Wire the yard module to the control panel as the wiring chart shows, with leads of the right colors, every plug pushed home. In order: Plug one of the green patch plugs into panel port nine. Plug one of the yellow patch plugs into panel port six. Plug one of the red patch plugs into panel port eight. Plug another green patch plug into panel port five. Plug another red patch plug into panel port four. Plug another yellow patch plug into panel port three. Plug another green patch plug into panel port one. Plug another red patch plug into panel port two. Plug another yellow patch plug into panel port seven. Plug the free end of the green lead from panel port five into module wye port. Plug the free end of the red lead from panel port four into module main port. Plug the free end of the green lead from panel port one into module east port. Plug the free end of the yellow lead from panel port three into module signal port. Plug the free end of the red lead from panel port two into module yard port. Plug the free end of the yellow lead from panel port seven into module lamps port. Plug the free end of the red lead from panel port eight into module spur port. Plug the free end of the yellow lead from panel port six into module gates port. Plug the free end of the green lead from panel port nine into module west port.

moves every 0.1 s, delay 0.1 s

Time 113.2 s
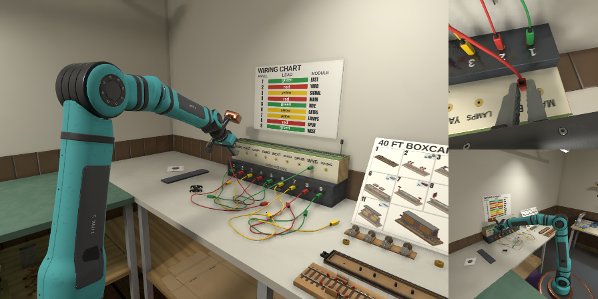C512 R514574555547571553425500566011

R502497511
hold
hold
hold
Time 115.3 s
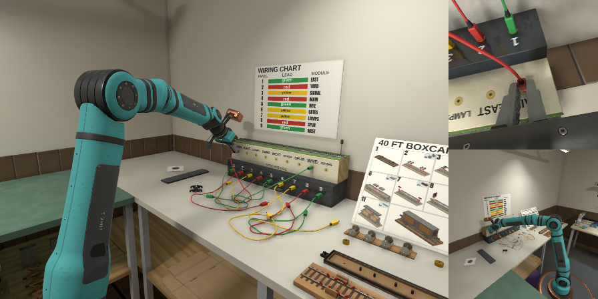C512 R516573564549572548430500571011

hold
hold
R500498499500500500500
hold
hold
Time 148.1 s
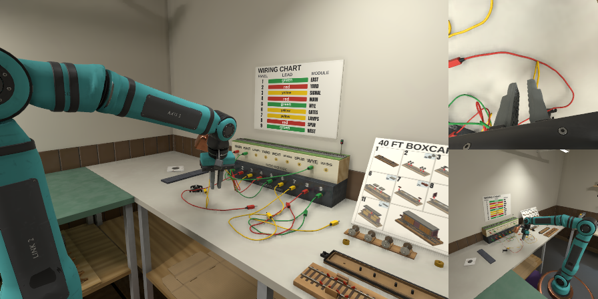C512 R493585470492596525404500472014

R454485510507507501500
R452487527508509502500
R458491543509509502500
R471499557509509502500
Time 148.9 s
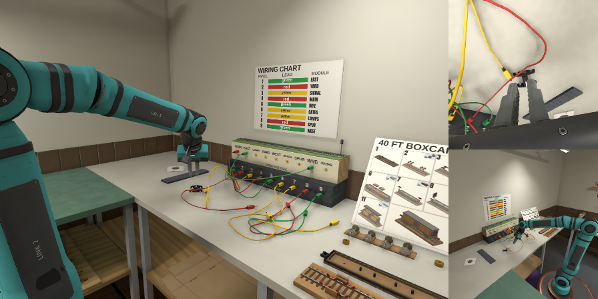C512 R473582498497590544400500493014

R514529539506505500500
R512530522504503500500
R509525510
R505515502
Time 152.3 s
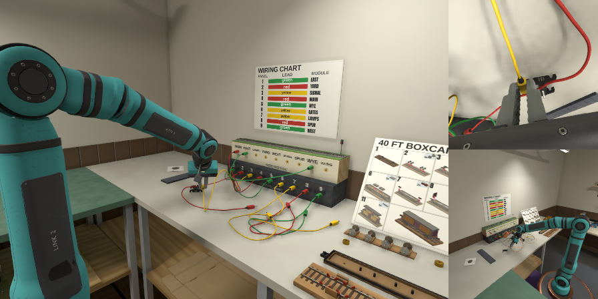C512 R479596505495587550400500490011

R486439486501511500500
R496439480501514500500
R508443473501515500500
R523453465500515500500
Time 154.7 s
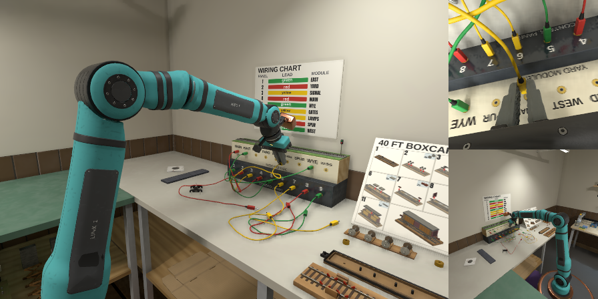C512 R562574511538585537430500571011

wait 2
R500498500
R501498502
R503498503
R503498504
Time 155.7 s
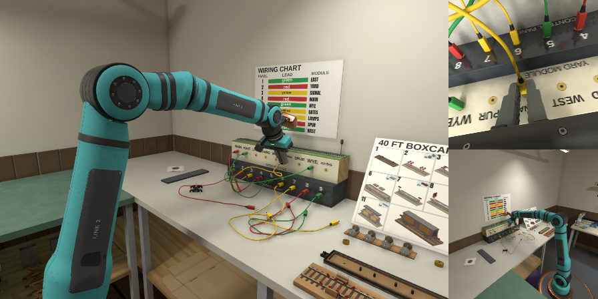C512 R564574513537585537430500571011

R504499505
R504499504
R505499505
R506499506
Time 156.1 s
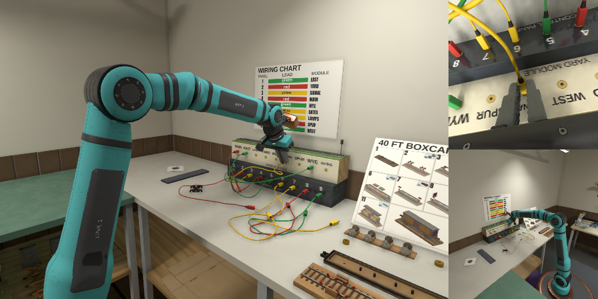C512 R565574514537585536430500572011

hold
R502499502
R500499500
hold
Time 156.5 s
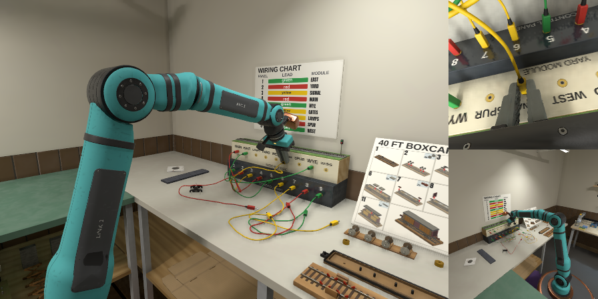C512 R565574515537586536430500572011

hold
R499498499500500500500
hold
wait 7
R499498499500500500514
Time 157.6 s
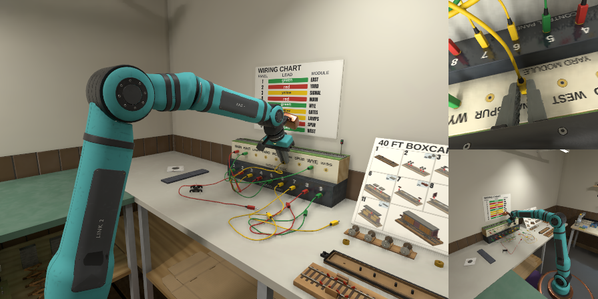C512 R565574515537585537430500571011

R499498499500500500510
hold
hold
R497497498
R495491495500500499500
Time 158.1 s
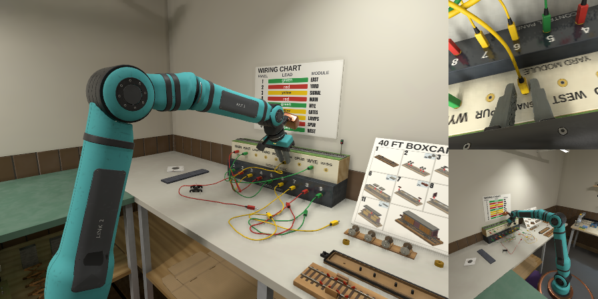C512 R565574515537586537430500571021

R489484489501501499500
R479478480501505498500
R469475470502509498507
R462476463502513497500
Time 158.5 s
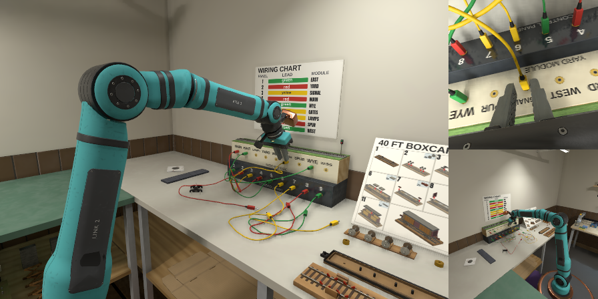C512 R562570511538585536431500573021

R458480459502516497500
R456485459502517496500
R454489459502518496500
R453494459502518496500
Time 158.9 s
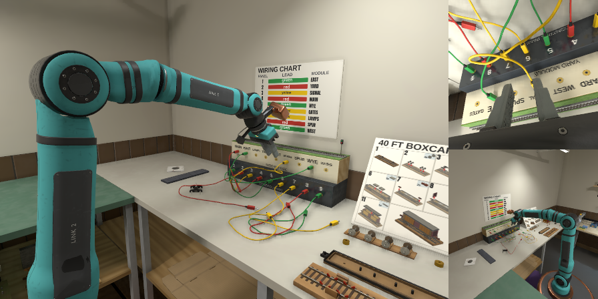C512 R548562498548582531446500584028

R452500461502518496500
R452506462501518496500
R454513464501519496500
R461522468501520496500
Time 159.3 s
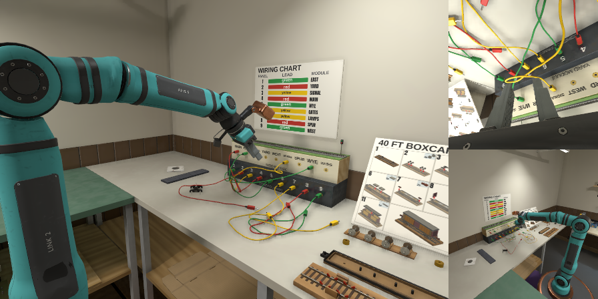C512 R531562484558578521466500594028

R471532474501520495500
R484544482500520495500
R495551489499519496500
R504554495499518496500
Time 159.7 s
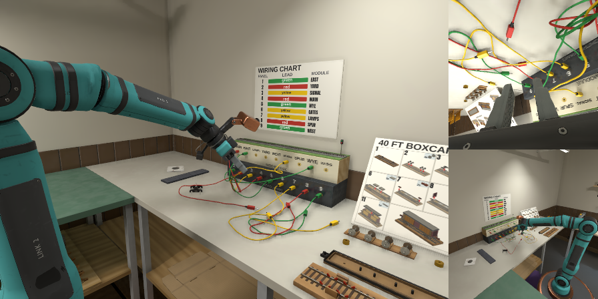C512 R520573474567574507490499600028

R508549498499516497500
R507538500500512497500
R505525500500508498500
R502512499
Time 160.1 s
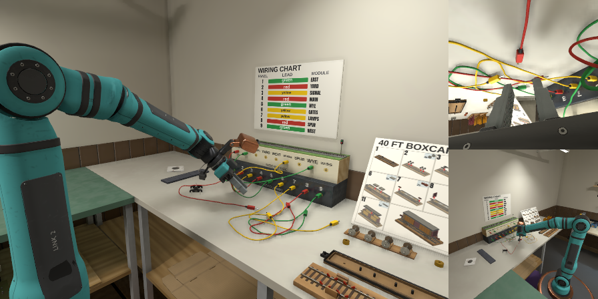C512 R522591473570571493510500599028

hold
hold
hold
R502505499500502500497
R506511498500504500507
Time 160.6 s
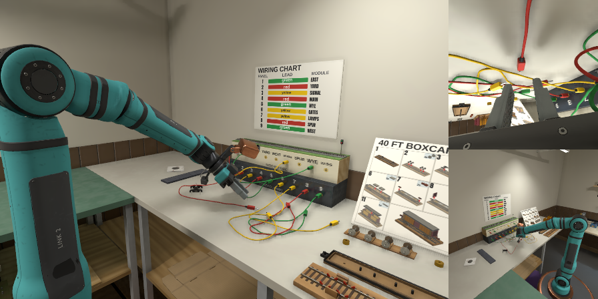C512 R522594473570571490514500599028

R509518498500506500500
R510521498500507500500
R509519497500507500500
R507515497500506500500
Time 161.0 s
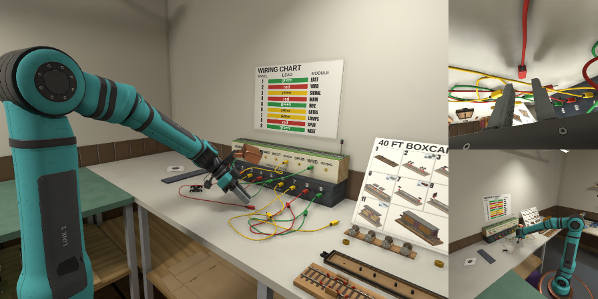C512 R525600472569571486520500598025

R504508498500504500500
hold
hold
hold
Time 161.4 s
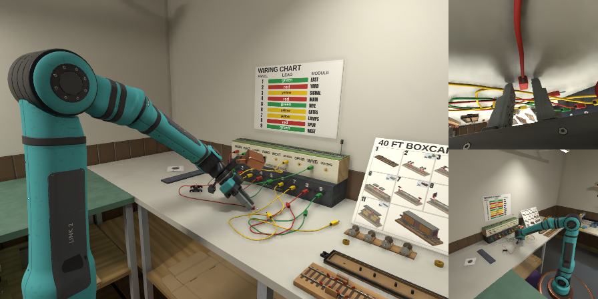C512 R527604472568571482526500597025

R499499500500500500475
hold
hold
hold
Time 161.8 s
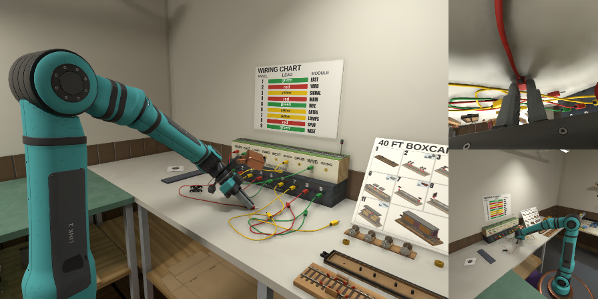C512 R527604472568571482526500597011

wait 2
R497490500
R494480500
R490466497500497500500
R488457493500494500500
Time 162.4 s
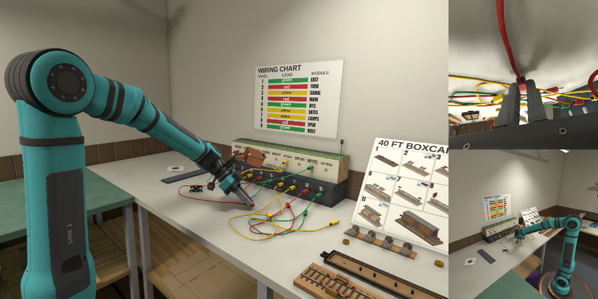C512 R526600472568571482525500597011

R488449488500489500500
R488446487500484500500
R488446495500480500500
R488448509501479499500
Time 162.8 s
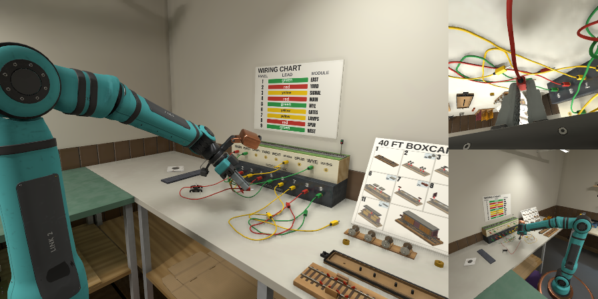C512 R522583469570571492511501599011

R489453527501479499500
R492459540501479500500
R498469550500479500500
R505478556501479500500
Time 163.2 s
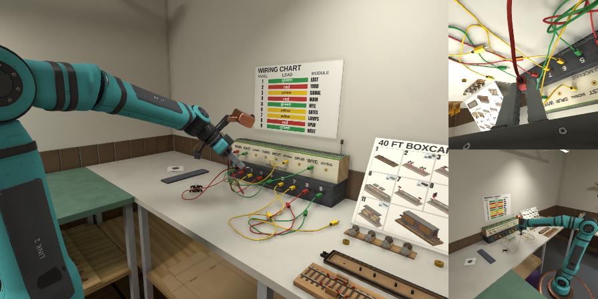C512 R519566479570571511484501599011

R513489559501479500500
R519497560501480500500
R524504559501481500500
R526509558501481500500
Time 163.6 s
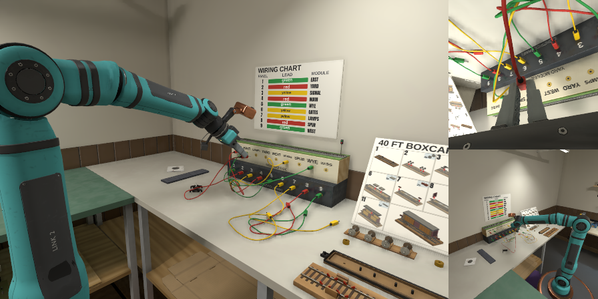C512 R523563500565571528460501592011

R528514556501480500500
R529517552501480500500
R530518547501481500500
R529518540501484500500
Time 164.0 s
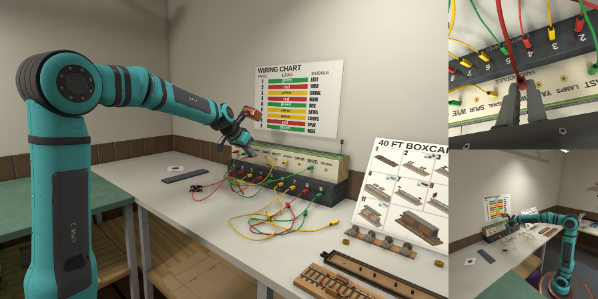C512 R533568520556571542439501579011

R524514530501490500500
R518509521
R510504511
hold
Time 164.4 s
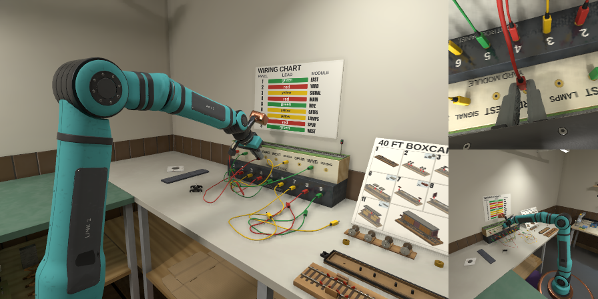C512 R542573531550571549430500571011

hold
hold
hold
R501499501
R502499503499499501500
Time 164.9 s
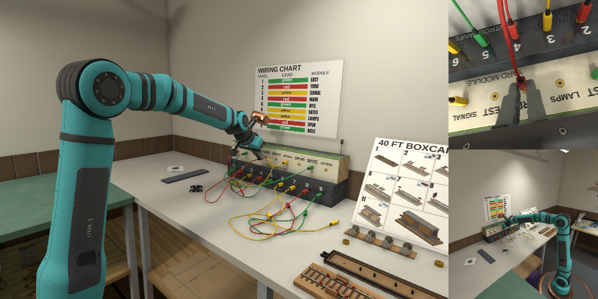C512 R543573532550571549430500571011

R503499504
R504499504
R504497504
R504497504
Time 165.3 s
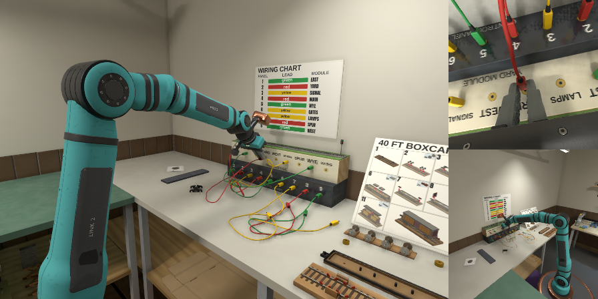C512 R544574533549572549429500571011

R504498504
R505499505
R505499505
R505499505
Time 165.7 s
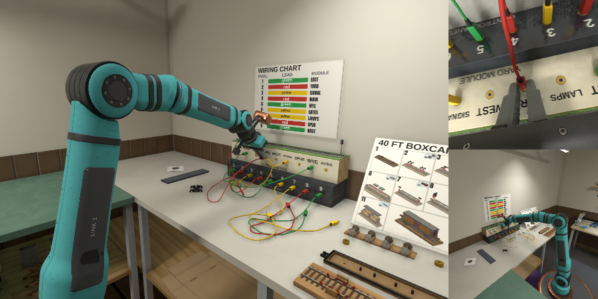C512 R546573535549572549429500571011

R505499505
R506499506
R503499503
R501499501
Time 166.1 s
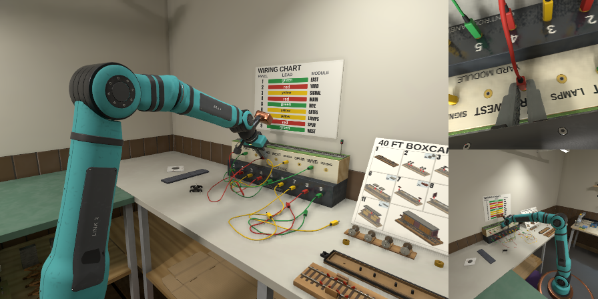C512 R547573536549573548429500571011

R500499500
hold
hold
R499498499500500500500
hold
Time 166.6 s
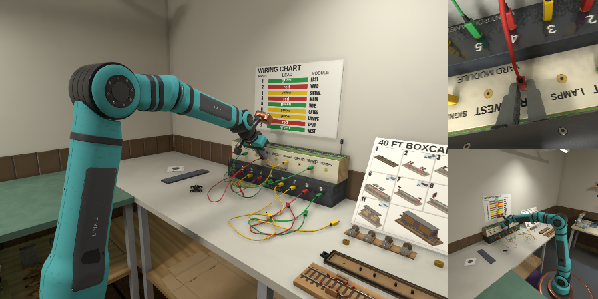C512 R547573536549572549429500571011

hold
hold
R499498499500500500514
R499498499500500500510
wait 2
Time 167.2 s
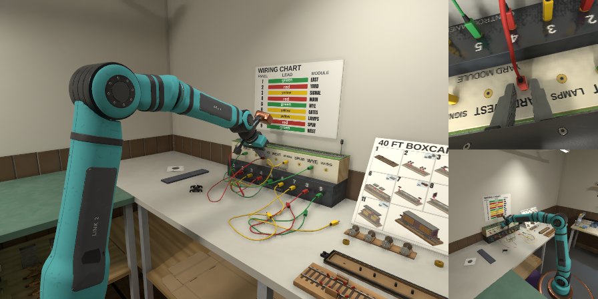C512 R547573536549572549429500571021

hold
R496493496
R492487492501500499500
R483479482501498499500
R475474472500495499504
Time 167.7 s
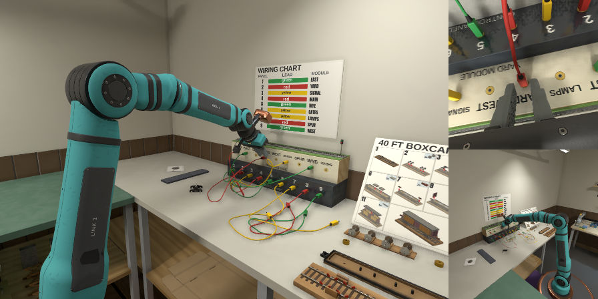C512 R545571534549572549429500571021

R469472462500491500500
R466475455500488500500
R468480450500486500500
R470485447500485500500
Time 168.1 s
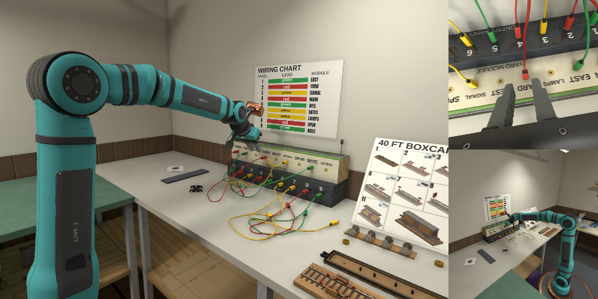C512 R534562520544571555422500562025

R475489443500486500500
R479493441500486500500
R483496440500486501500
R486499439500486501500
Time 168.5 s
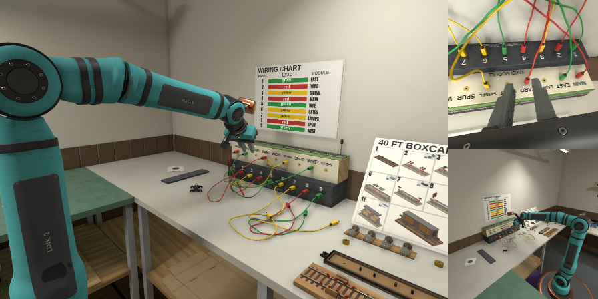C512 R526559500534571562412501547025

R490504439500485500500
R495509439500485500500
R502517442500485500500
R508524445500485501500
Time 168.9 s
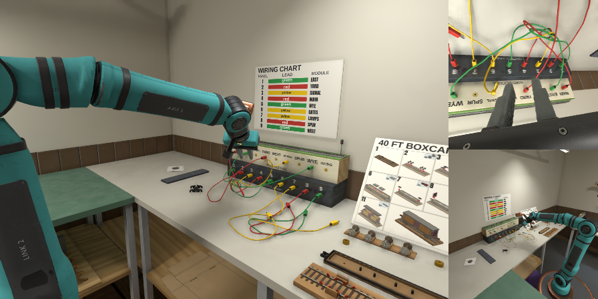C512 R523561478521571567405500530025

R515531449499485500500
R520535453499486500500
R524541461499486500500
R526545468499486501500
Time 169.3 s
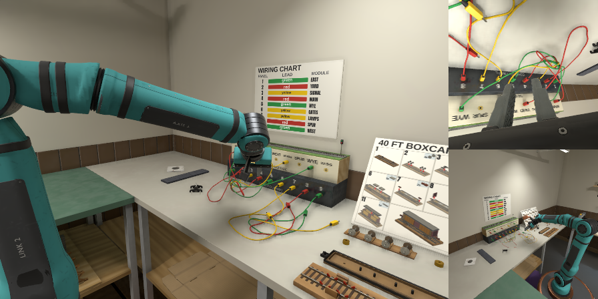C512 R528571460509570571401501512025

R527548477499486501500
R527547485499486501500
R523539493500489500500
R516528498500492500500
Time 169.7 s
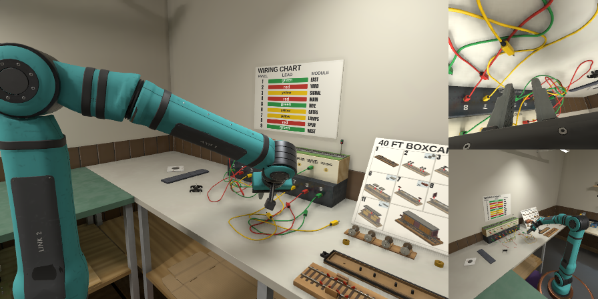C512 R538588453496570571400500494025

R508515499
R503506499499498500500
hold
hold
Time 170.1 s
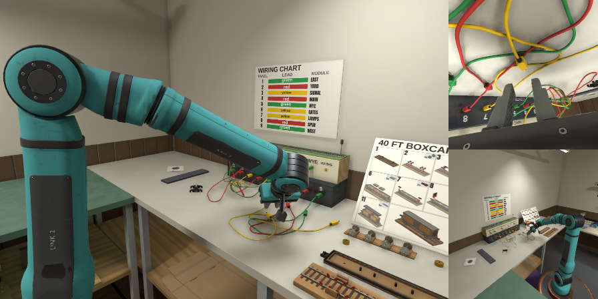C512 R541594453492570571401500489025

R496508503500495500497
R494517506500490500500
R495523506500490500500
R497520503
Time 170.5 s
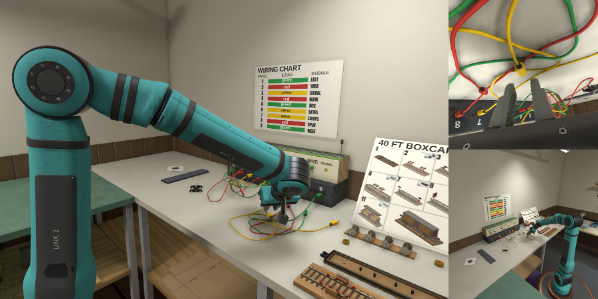C512 R540598454487571570402500482022

R498512500
hold
hold
hold
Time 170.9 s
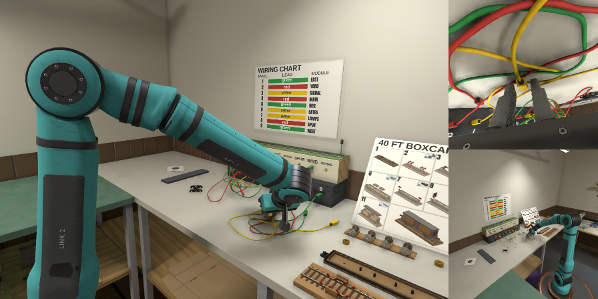C512 R540603454485571569402500479022

R499499500500500500478
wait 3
R499498499
hold
hold
R500489498
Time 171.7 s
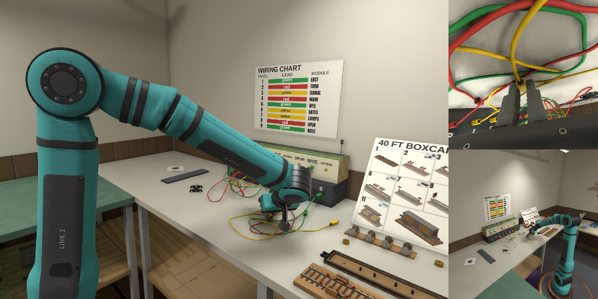C512 R540603455485571569402500479011

R499478496500501500500
R493465498500503500500
R484458502500506500500
R473455512500510500500
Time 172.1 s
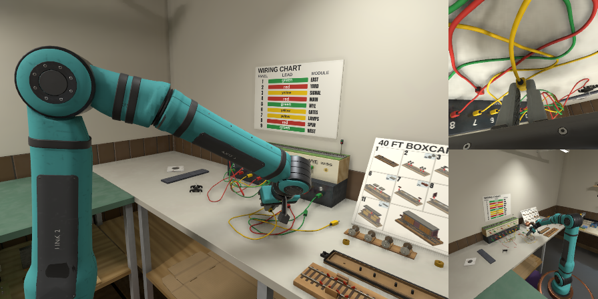C512 R539595454486571569402500481011

R464455521500514500500
R461457529501516500500
R462459535501517499500
R467461540501517499500
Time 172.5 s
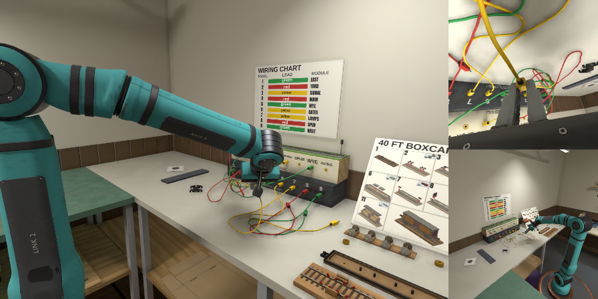C512 R527579462498571570400499498011

R470463546501517499500
R475466550501517500500
R479470554501517500500
R486477559501517500500
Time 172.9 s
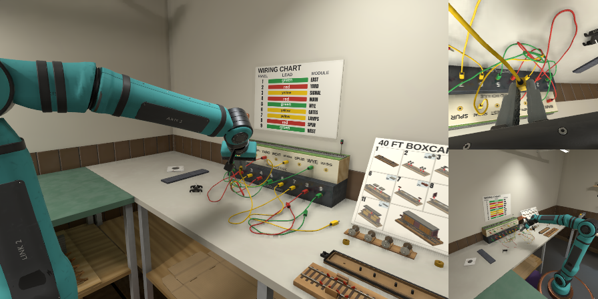C512 R517567479514571569402500520011

R493484563501518499500
R501494565501518499500
R506500566501517499500
R510505565501516499500
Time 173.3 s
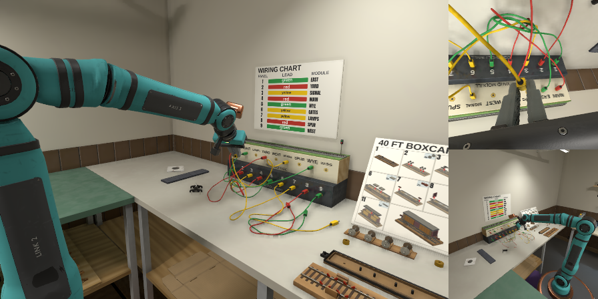C512 R515562501529571564409500541011

R513508565501516500500
R519512562501516500500
R524516559501517499500
R529519552501516499500
